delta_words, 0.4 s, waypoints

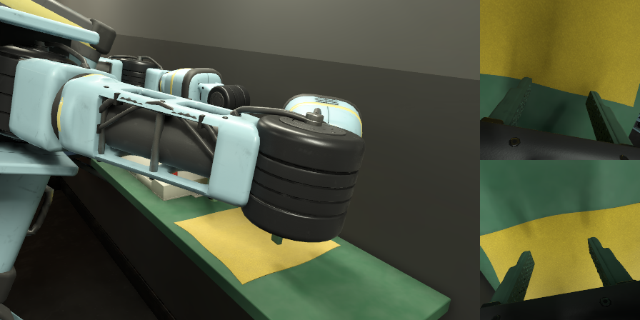R 124 346 636, -5 100 7, -80 0 -60, 67. L -4 348 803, 5 100 -8, -80 -1 -60, 67. Base. Camera 401, 2 32 95, 100 -7 0

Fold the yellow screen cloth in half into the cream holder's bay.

R left 1 down 41 near 3 tipaway 0 L right 10 down 39 near 12
